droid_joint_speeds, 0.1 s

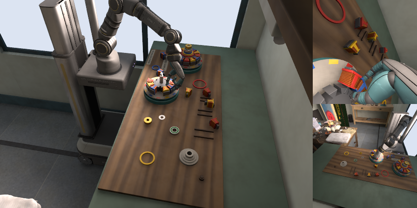R joints 3 20 -25 92 -20 49 3, 460 -251 85, -43 -29 -86, 85 -46 -26, 17, tips 13 18 104, 12 59 105, 5 37 53. Torso joints 446. Base. Camera 543 -1071 765, -13 71 -69, 98 18 0

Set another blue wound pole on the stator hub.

[0.00, 0.00, 0.00, -0.03, 0.01, 0.03, -0.01, 0.78, -0.001, -0.027, 0.005, -0.003, 0.026, 0.005, 0.000, 0.000, 0.000, 0.000, 0.000, 0.000, 0.00]
